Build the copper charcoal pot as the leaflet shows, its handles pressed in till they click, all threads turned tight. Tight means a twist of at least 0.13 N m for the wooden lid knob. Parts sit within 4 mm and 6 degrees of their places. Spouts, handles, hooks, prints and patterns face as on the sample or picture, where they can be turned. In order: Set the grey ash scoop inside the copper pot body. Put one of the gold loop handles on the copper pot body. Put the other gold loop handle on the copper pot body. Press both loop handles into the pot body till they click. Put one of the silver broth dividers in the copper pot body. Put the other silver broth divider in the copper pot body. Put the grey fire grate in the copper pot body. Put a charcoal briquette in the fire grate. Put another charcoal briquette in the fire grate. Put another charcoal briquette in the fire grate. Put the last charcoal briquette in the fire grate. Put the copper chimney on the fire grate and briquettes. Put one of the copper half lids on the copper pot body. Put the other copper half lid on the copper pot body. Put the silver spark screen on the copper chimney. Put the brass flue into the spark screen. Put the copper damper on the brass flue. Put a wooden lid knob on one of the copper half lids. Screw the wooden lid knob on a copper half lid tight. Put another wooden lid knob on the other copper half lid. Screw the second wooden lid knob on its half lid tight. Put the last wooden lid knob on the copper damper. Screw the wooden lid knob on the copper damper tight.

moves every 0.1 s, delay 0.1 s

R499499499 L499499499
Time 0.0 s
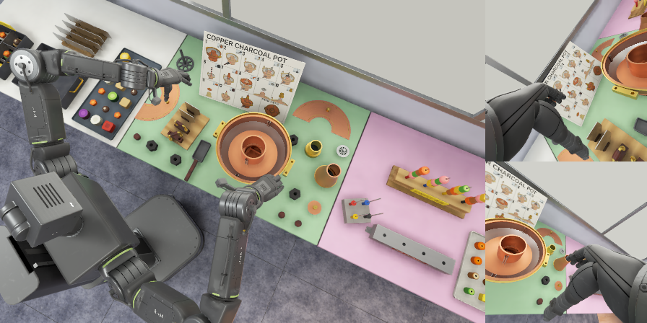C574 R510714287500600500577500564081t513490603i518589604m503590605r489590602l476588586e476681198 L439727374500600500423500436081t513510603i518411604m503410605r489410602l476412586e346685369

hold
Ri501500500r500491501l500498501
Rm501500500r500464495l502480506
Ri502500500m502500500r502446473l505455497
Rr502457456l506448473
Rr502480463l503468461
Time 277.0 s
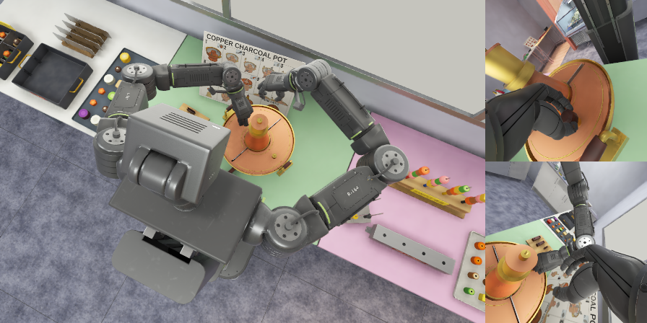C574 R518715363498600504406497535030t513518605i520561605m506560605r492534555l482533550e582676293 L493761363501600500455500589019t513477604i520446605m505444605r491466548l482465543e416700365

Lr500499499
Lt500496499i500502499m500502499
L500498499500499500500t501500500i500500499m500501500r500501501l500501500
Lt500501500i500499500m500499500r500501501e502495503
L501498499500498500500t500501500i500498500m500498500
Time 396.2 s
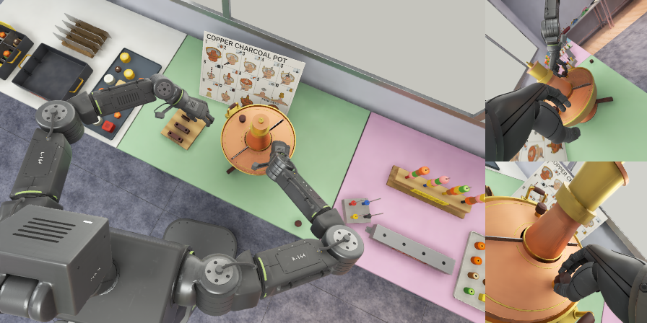C574 R525762328501600500516500599017t514523604i520550605m505554605r491536547l482535543e555686244 L459743353509600497405509529037t513485604i520436605m506435605r492467555l482467550e374681323

R500498499500511500500
R500499499500522500500
R500499500500529500500
R500499499500525500500
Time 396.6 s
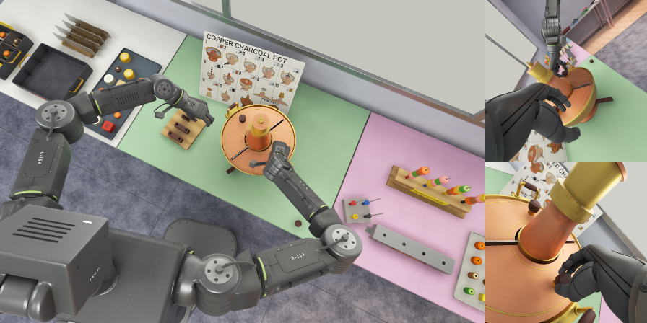C574 R525762328500600500529500596017t512523604i520550605m505555606r491536547l482535543e554687244 L459743353509600498405509529037t513485604i520436605m506435605r492467555l482467550e374681323

hold
Rt510526490i498494497m499484493
hold
hold
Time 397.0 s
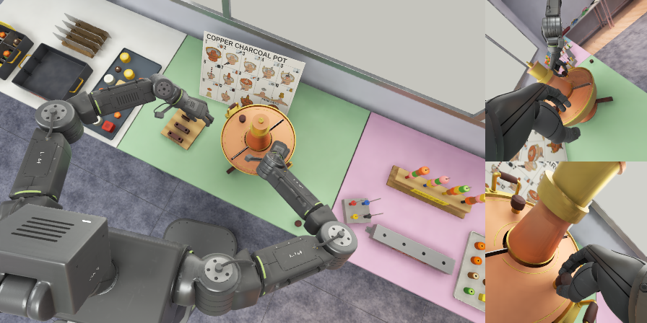C574 R525762328500600500545499589011t517528603i519547603m504555605r491536547l482535543e553690246 L458743353509600497405509529037t513485604i520436605m506435605r492467555l482467550e374681323

Rt500520492i500494498m500482492
Rt495510496i500494498m501489495
Rm500490496
Rt494509496i499492497
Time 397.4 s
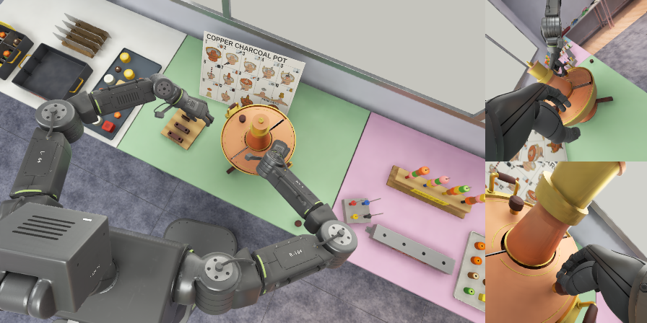C574 R525761328500600500545499589000t522540599i519547603m506549603r491536547l482535543e553690246 L458743353509600497405509529037t513485604i520436605m506435605r492467555l482467550e374681323

R501500496t495506498i499494498m499492497l500500501
R502500496500499500500t493495502i500502501m500500499r500499503l501499503
R503500495500497500500t491482505i501511502m501509501r500498507l501498506
R505500494499494500500t491478504i501513501m500512501r500499505l500499504
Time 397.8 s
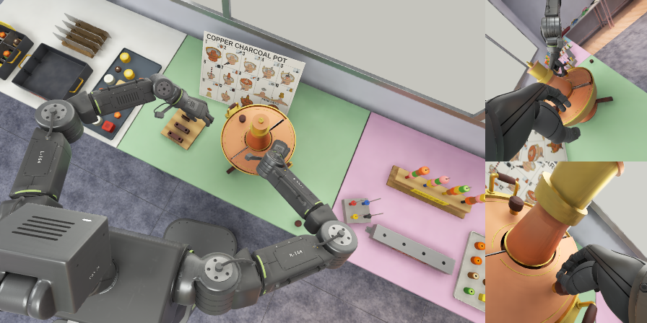C574 R525761328500600501545499589000t522539600i519549604m505550604r491535549l482534544e553690246 L458743353509600497405509529037t513485604i520436605m506435605r492467555l482467550e374681323

R506500494499494500500t489474505m500511502
R505501494499495500500t487472504i500505500r500500502l500500501
Rt485470503m500501500l501499502
Rt484473502
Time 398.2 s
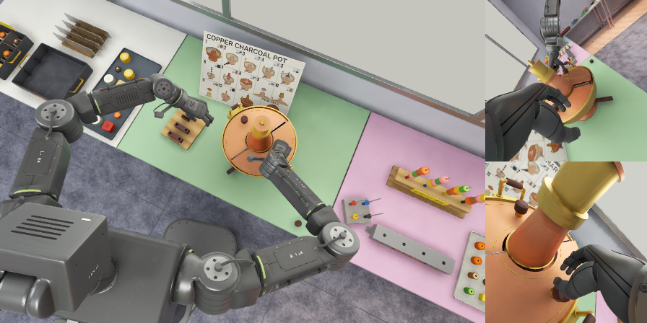C574 R527761328500600500540500591022t519527603i520560605m505561606r491534554l482533548e553688245 L458743353509600497405509529037t513485604i520436605m506435605r492467555l482467550e374681323

Rt486478500r500500501l500500501
Rt487487499l500500501
R501501497t489493498
Rt500506500
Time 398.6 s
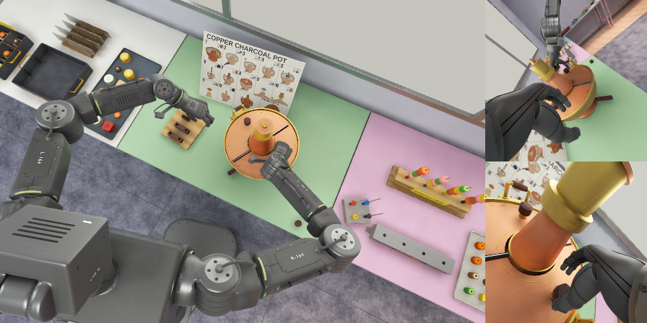C574 R527761327500600500540500592047t503502603i520561605m505561605r491534555l482533550e554688244 L459743352509600498405509529037t513485604i520436605m506435605r492467555l482467550e374681323

Rt508514501
Rt509514501
Rt508514500
Rt505513500
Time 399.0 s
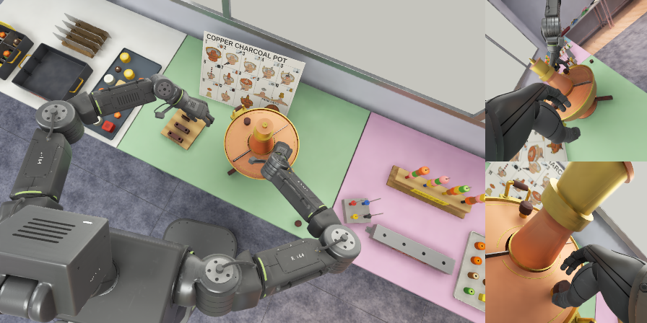C574 R527761327500600500540500592038t511510605i520561605m505561605r491534555l482533550e554688244 L459743353509600498405509529037t513485604i520436605m506435605r492467555l482467550e374681323

R499499500t503508500i500501500
Rt500506499i499497500m500497499l500500499
R499499500500499500500t498502499i500501500m500501500l501500500
R500499494t497501499i500501500m500501500
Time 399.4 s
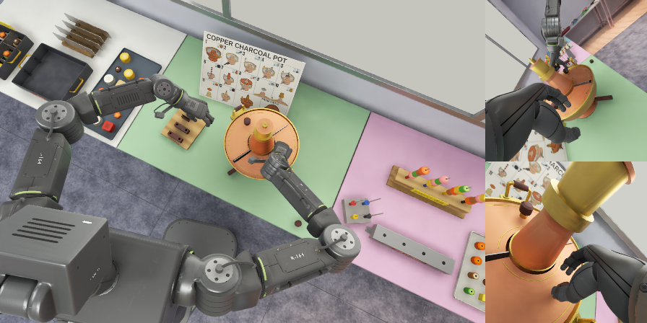C574 R527761327500600500539500592029t515518604i520559605m505559605r491534555l482533550e554688244 L459743353509600497405509529037t513485604i520436605m506435605r492467555l482467550e374681323

R502499486500498500500t496501500
R503499483500484499500
R502500487499463500500t496501500
R501500493499449500500
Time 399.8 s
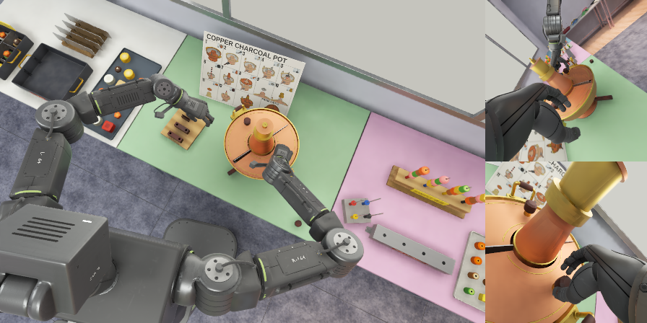C574 R528761323501600499525501597031t512518604i520561605m505561605r491534555l483533550e555686240 L459743353509600497405509529037t513485604i520436605m506435605r492467555l482467550e374681323

R499499498500448501500t500499500e506477501
R499498500501452501500t501499500
R500498501502456500500
R501497501501458500500t501500500
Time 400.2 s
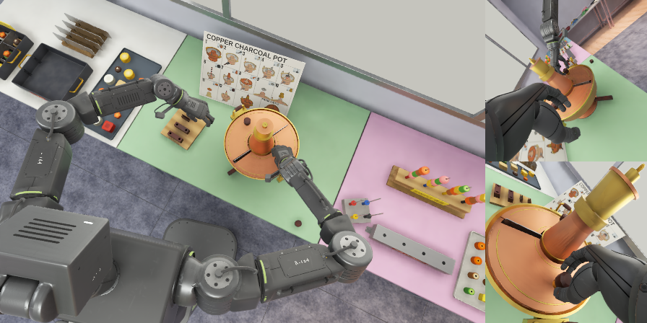C574 R528762322501600498469502595031t512517604i520561605m505561605r491534555l483533550e557679241 L459743353509600497405509529037t513485604i520436605m506435605r492467555l482467550e374681323

R500497501501459500500
R499497500501460501500
R497497500501470501500
R496498500501482501500
